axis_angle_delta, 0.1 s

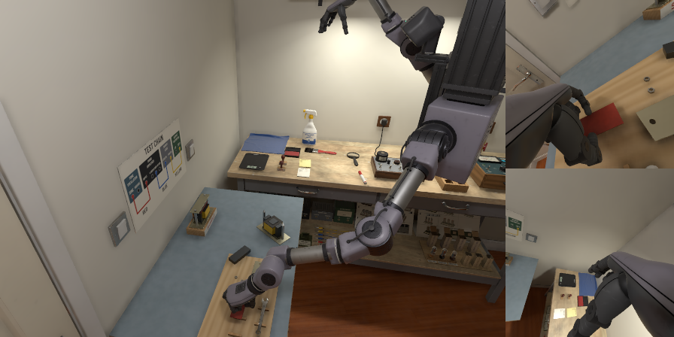R 555 -37 1726, 0 0 -100, 100 0 0, 96, tips 15 -12 123, 26 105 124, 5 106 125, -16 106 122, -40 102 103. L 348 788 941, 0 0 -100, -79 -61 0, 19, tips 16 -23 108, 23 -69 109, 5 -45 64, -12 -43 57, -28 -39 52. Base. Camera -132 1225 1857, 59 -63 -50, -74 -67 -2

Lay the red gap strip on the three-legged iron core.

left position: 0.9 -2.0 0.3; rotation: 0.00 0.00 1.00 2.5; gripper: 0.4; thumb: 0.1 -0.3 -0.1; index: 0.0 0.4 -0.1; middle: 0.0 0.0 0.0; ring: 0.0 0.0 0.0; little: 0.0 0.1 0.1
base: 0.0 0.0 0.0
